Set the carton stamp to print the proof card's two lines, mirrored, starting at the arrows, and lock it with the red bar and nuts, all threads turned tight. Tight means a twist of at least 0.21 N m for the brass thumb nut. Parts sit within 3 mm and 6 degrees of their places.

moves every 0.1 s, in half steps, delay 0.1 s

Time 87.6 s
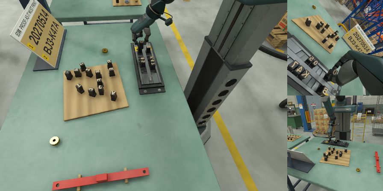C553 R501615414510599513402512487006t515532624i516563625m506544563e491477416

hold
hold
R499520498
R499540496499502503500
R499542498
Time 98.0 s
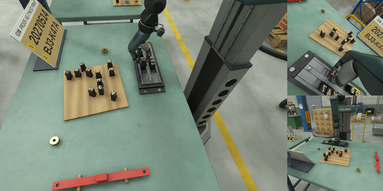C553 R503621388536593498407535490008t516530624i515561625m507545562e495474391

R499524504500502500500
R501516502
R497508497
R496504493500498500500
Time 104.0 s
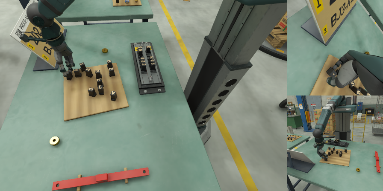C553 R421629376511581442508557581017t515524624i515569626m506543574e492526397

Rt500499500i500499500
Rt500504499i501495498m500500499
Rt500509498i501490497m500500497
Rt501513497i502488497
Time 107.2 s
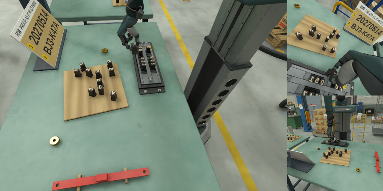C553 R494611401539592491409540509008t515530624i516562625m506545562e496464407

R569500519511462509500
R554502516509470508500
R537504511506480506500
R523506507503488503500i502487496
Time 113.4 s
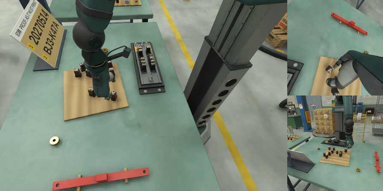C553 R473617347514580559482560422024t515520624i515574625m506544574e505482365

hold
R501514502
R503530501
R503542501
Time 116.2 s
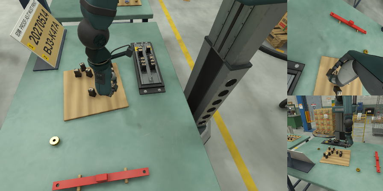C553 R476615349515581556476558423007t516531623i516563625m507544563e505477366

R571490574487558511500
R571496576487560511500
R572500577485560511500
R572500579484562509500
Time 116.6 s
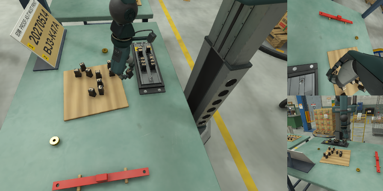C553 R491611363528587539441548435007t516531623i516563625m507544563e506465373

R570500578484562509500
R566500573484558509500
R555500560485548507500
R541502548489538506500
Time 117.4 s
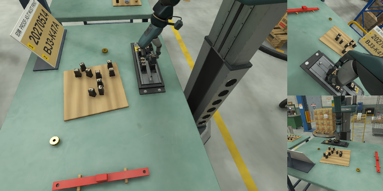C553 R513612385532595499407531482007t516531623i516563625m507544563e499469385

R504518505
R501518502
R498510501500500500500
hold
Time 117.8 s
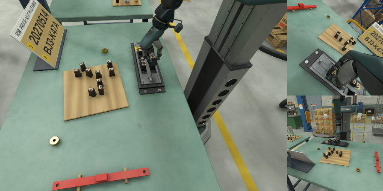C553 R515615386531595498406531484007t516531623i516563625m507544563e497474386

R500500500
hold
R500502500
R499518498502502493500
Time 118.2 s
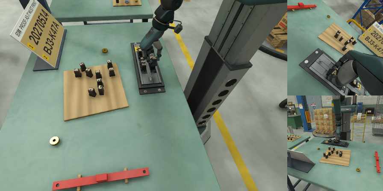C553 R514616386531595498406531484007t516531623i516563625m507544563e496474386

R499534496503502489500
R499540498503502491500
R500538500
R501528502
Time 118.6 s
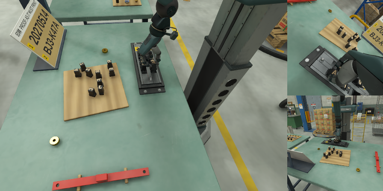C553 R514623386537593499408537486007t516531623i516563625m507544563e495479385

R501516502
R497508503t502510498i501489497m500501500
R493504504500502500500
R494506502
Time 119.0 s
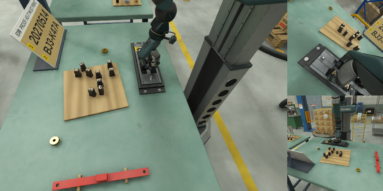C553 R514626386537593499408537486007t516531623i516563625m507544563e494483385

R498508501
R502508499
R506506498
R508506498500498500500
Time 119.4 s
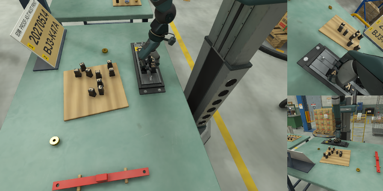C553 R514627386537593499408537487008t516530624i516561625m507545563e494485385

R508506499
R506504500500498500500
Rt501512496i501491497
hold
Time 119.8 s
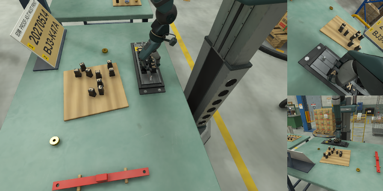C553 R515628386537593499408536486008t516530624i516561625m507545563e494485384

hold
Rt500506499i500495499
R504502501t500500501i500499500
Rt500498500i500502500
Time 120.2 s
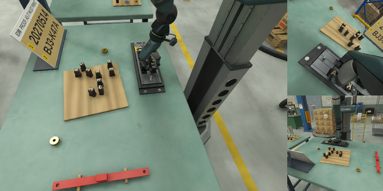C553 R515628386536593499408536486009t516530624i516562624m507545563e494486384

Rt500496500i500504500
hold
Rt500497500i500503500
Ri500501500
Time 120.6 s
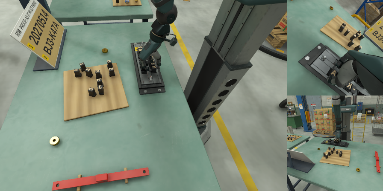C553 R515628386537593499408536486014t516526624i516566625m507545563e494486384

hold
R502496499
R502476499
R497452499t500499500i500501500m500499503
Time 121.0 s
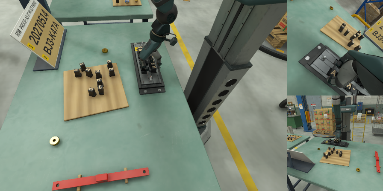C553 R515627386537593499408536486016t516525624i516566625m507545563e494485384

R476432497500502500500i500502501m500499507
R446426495i500503501m500498507
R411450491501504497500t499499500m499500506
R385480489503504497500m499500505
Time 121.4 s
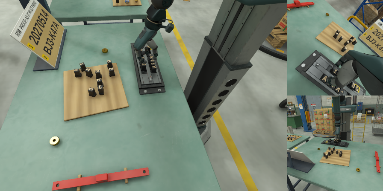C553 R507613385537593499408536487017t516524624i516569625m507543570e498469387

R374494489503502497500m500500502
R372498489503502497500i500501500m500500502
R372500489m500500502
R373500491502500499500
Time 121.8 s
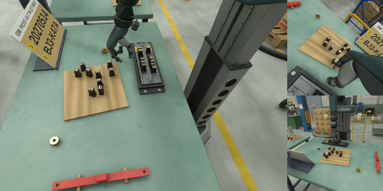C553 R480612382539592500409539490018t515524624i516570626m506543573e498465392

R373500491
R372500489502498499500i499500500
R376500488501498497500
R383500490
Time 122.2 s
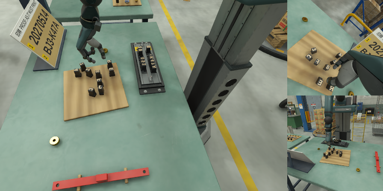C553 R452612380541591502409541489018t515523624i515571626m506543574e495471394

R403500492500498500500
R424500493
R448502496501498502500
R468504498
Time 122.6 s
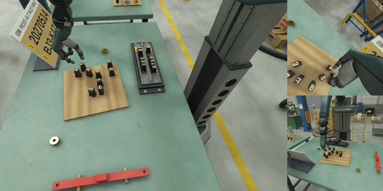C553 R433612378542591503410542489018t515523624i515571626m506543574e491483395

R480510498
R487516500
R494518500500500500500
R498522501
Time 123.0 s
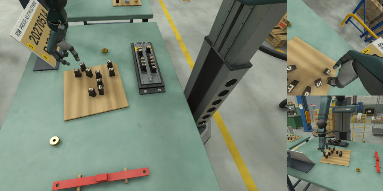C553 R429614378542591503410542488018t515523624i515571626m506543574e490488395

R500520500
R500518500
R500510500
hold
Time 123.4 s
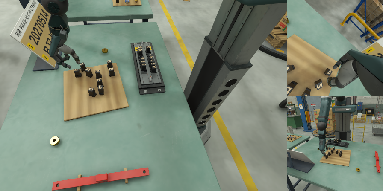C553 R429618378542591503410542488018t515523624i515571626m506543574e490492395

hold
R500500500
R500504500
R502524499
R502542499
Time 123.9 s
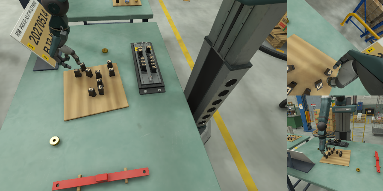C553 R429619378542591503410542488018t515523624i515571626m506543574e490493395

R500544500
R500534500t500505500i500494500
R502520499
Ri500494500
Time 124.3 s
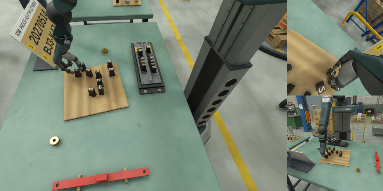C553 R429627378542591503410542488017t515524624i515570626m506543574e489501395

Rt500504500i501494500
Rt500504500i501494500
Rt500501500i500496499
Rt500506498i500492497m500500498
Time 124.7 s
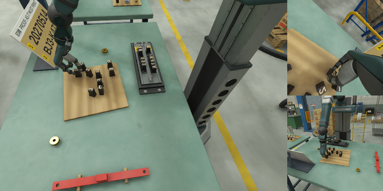C553 R429628378542591503410542488011t515528624i515565626m506543574e489502395

Rt501511497i502488496m500500497
Rt501513496i502489496m500500497
Rt501513496i502488496m500500497
Rt501512497m500500497
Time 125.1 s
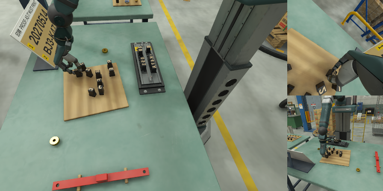C553 R429628378542591503410542488007t516530624i516561625m506543572e489502395

Rm500500497
Rm500500497
R500496500
R500478500m500500497
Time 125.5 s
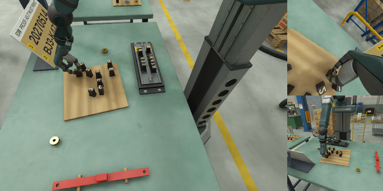C553 R429628378542591503410542488007t516530624i516561625m506543569e489502395

R501454502
R511428503m500500497
R530414503499500503500
R567436505498502507500
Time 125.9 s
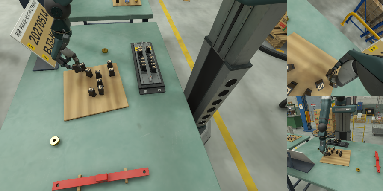C553 R430619378542591503410542488007t516530624i516561625m506544565e490492395

R602468511497502511500m500501498
R619490511496500512500
R621496511496500512500
R621500511496500512500
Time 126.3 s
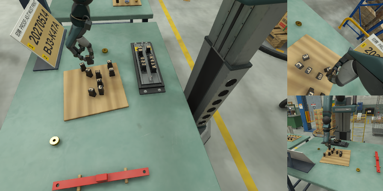C553 R449610380534594501407534488007t516531624i516561625m506544563e495471395

R621502511496500512500
R622502513496498512500
R621500511496498512500
R615500511495498510500
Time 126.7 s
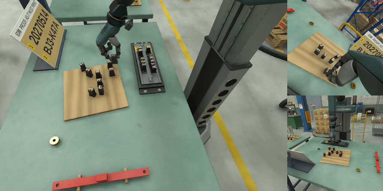C553 R475610382524597497404523487007t516531624i516561625m506545563e498465393

R606502509495498510500
R586502505496498508500
R564504504496498508500
R543504503497498505500
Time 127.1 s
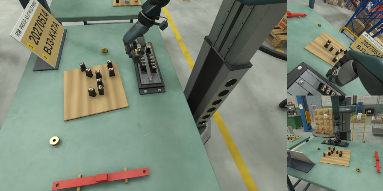C553 R497610384516599494402515485007t516531624i516561625m506545563e497468390

R528506501
R517510501
R513514500500498500500
R506516500
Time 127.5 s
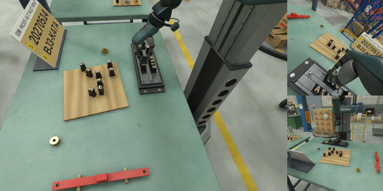C553 R504612385514599493402513483007t516531624i516561625m506545563e496473388

R502516499
R500510500
R498504501
hold
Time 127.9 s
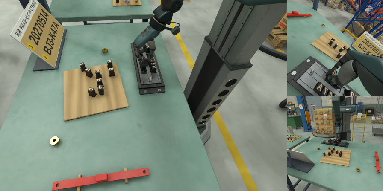C553 R505615385514599493402512483007t516531624i516561625m506545563e495477387

hold
R499520498498500501500
R496538495
R497542497
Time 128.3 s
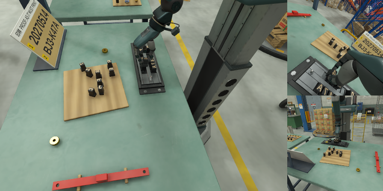C553 R505615385514599493402512483007t516531624i516561625m506545563e494479387

R498536501
R501524502500502500500
R501514502
R503508503
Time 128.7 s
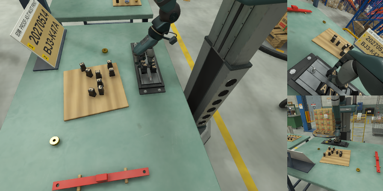C553 R505624384514599493402512483007t516531624i516561625m506545563e493487386

R506504504
R503506503
R501508502
R499510498
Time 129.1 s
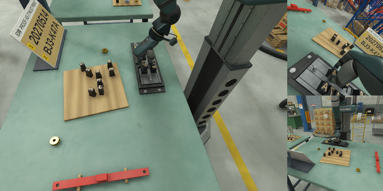C553 R505626385513599493402512484007t516531624i516562625m506545563e492489386

R497508497
R496504495
R494502496500498500500
hold
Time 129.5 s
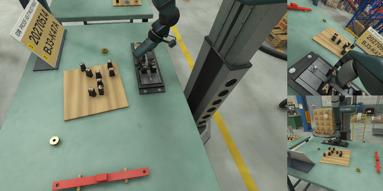C553 R505627384514599493402512483007t516531624i516561625m506545563e492491386

R497502499
hold
hold
Rt501509498i501492498
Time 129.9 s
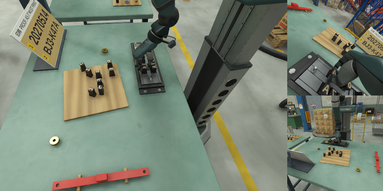C553 R504627384514599493402512483007t516531624i516561625m506545563e493491386

R498498501t500503499i500497499
Rt500499500i500501500
Rt500497500i500503500
R500500500t500496500i500504500
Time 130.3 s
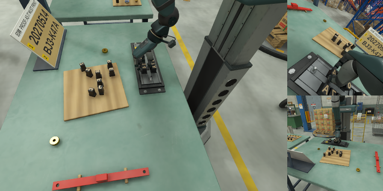C553 R504627384514599493402512483009t516530624i515562625m506545563e493490386

hold
hold
Ri500502500m500499503
R500496500i500502500m500499506
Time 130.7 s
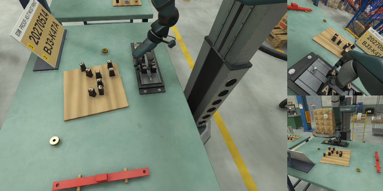C553 R504627384513599493402512483014t516526624i515566625m506544563e493490386

R500476500i500502500m500500507
R498454501m500500503
R477436501502498499500m500500505
R450430502506494500500m500500505
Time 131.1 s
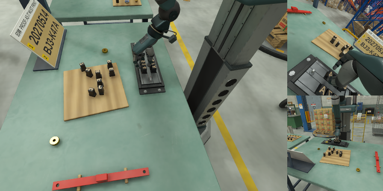C553 R503620384514599493402512483015t515526624i515568625m506544569e493485386

R418450502510490499500
R396478503514486498500
R386494504515484499500
R384498505515482499500
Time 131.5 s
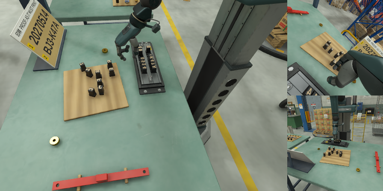C553 R485612385514599503404515476015t515526624i515568625m506544574e497468392

R382500505515480499500
R384500505514480498500
R384500506514480498500
R388498505512480498500
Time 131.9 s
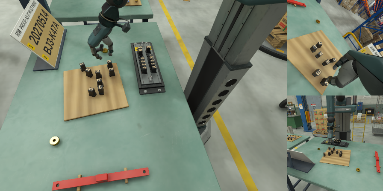C553 R459612386515598516409520464015t515526624i515568625m506544574e496468396

R403500505510482499500
R419500503508484499500
R442502502506488500500
R458504501504492501500
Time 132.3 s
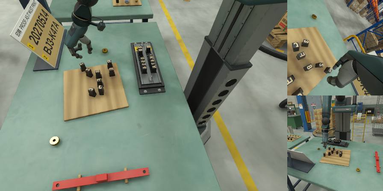C553 R439612387514596525415524454015t515526624i515568625m506544574e493474398

R473506502503494501500
R482508502503496501500
R492514501
R497520499
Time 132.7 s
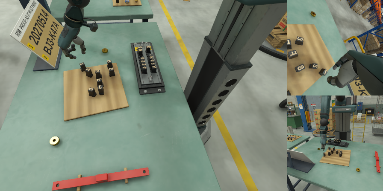C553 R433613388513595528416525451015t515526624i515568625m506544574e492478398

R500522500
R500522500
R500520500
R500518500
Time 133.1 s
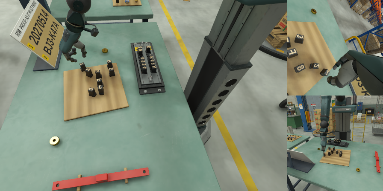C553 R433618388512595528416525451015t515526624i515568625m506544574e491482398

R500510500
hold
hold
R502520499
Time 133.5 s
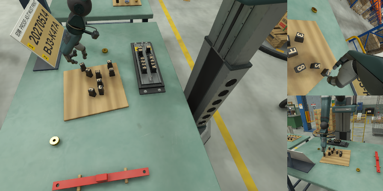C553 R433620388512595528416525451015t515526624i515568625m506544574e490485398

R500538500500498500500
R500538500
R500528500t500504500i500496500
R500516500500500500500
